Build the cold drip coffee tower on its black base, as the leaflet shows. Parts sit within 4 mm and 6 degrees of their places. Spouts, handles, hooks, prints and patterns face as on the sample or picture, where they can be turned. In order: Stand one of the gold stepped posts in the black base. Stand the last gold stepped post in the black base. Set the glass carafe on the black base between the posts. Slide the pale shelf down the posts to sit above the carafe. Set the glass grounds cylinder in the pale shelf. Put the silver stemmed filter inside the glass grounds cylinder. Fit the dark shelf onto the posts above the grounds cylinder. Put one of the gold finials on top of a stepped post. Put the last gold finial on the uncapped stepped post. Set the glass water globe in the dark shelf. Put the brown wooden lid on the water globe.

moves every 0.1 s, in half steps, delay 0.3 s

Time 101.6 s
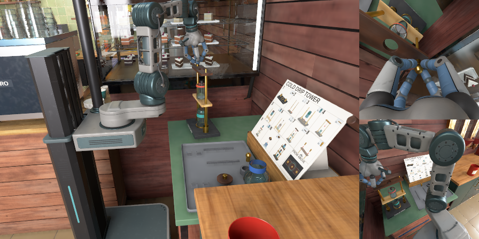C524 R521562584515596525489476597019t500480657i518500657m500518658r480500657e470505509

R500492500
R500482500t500498500i504500500m500504500r497500500
R500470496
R497466474499504498500
R496470447499510498500
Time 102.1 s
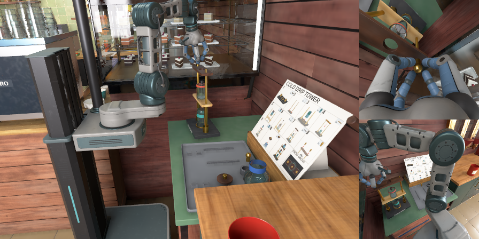C524 R521561584515596525489476597032t500474658i525500658m500525658r474500658e470505509

R504476417497516499500
R518486396497518499500
R530496389497518499500
R533504387496518500500
R537512390496518500500
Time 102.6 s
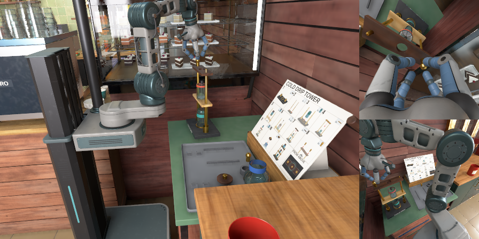C524 R521554574518596523495477597034t500474658i526500658m500526658r473500658e466505503

R539520393495518498500e483502461
R542532399495518498500e485502469
R542544403496518497500
R543558412496516497500
R542568419496516497500
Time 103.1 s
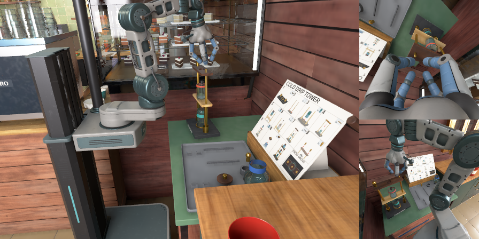C524 R529555548521596518510479597034t500474658i526500658m500526658r473500658e460506490

R542578428496516497500
R541586434495516498500
R539590439495516498500
R540590441496516497500
R540590441498514497500
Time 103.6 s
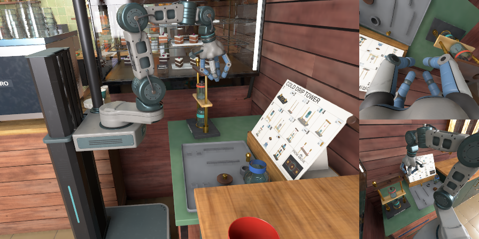C524 R540570524525596512524482595034t500474658i526500658m500526658r473500658e459506486

R539590439496514497500
R539588439496514497500
R542588440496514497500
R542588440499512498500
R541590438499512498500
